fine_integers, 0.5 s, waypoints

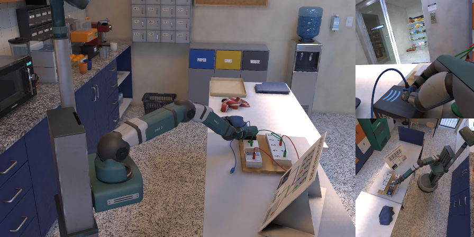R 863 298 71, 47 70 -54, 88 -44 20, 0, tips 22 38 123, 16 58 125, 6 46 62. Base. Camera -195 -1120 855, 38 84 -38, 91 -41 1
86333,29828,7089,-20447,-14185,-12687,0,2222,3767,12343,1591,5760,12492,642,4563,6210,0,0,0

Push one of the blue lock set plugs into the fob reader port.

86344,29866,7117,-20539,-14180,-12447,59,2187,4134,12209,1688,5365,12348,639,4567,6203,-6,0,-3
